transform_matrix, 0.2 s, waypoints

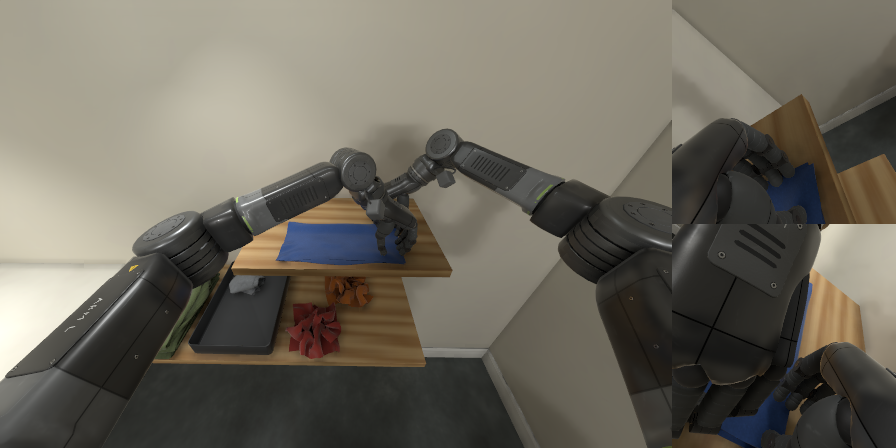R 575 -138 359, 0 0 -100, 14 99 0, 27, tips 15 26 125, 21 68 125, 4 68 126, -13 69 122, -27 71 110. L 471 -133 356, 0 1 -100, -14 99 1, 27, tips 15 -26 125, 21 -68 126, 4 -68 126, -13 -69 122, -28 -71 109. Base. Head 0 35. Camera 82 -2 707, 81 0 -58, 0 -100 0
right matrix: -0.990 0.144 -0.002 0.575 0.144 0.990 -0.001 -0.138 0.002 -0.001 -1.000 0.359; gripper: 0.027; thumb: 0.015 0.026 0.125; index: 0.021 0.068 0.125; middle: 0.004 0.068 0.126; ring: -0.013 0.069 0.122; little: -0.027 0.071 0.110
left matrix: -0.990 -0.138 0.003 0.471 -0.138 0.990 0.010 -0.133 -0.004 0.010 -1.000 0.356; gripper: 0.027; thumb: 0.015 -0.026 0.125; index: 0.021 -0.068 0.126; middle: 0.004 -0.068 0.126; ring: -0.013 -0.069 0.122; little: -0.028 -0.071 0.109
base: 0.000 0.000 0.000
head: 0.001 0.618

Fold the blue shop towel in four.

right matrix: -0.990 0.144 -0.001 0.575 0.144 0.990 0.000 -0.138 0.001 0.000 -1.000 0.355; middle: 0.004 0.068 0.125; ring: -0.013 0.068 0.122; little: -0.028 0.071 0.110
left matrix: -0.990 -0.138 0.002 0.470 -0.138 0.990 0.002 -0.133 -0.002 0.002 -1.000 0.352; gripper: 0.028; thumb: 0.015 -0.025 0.125
base: 0.001 0.000 0.000
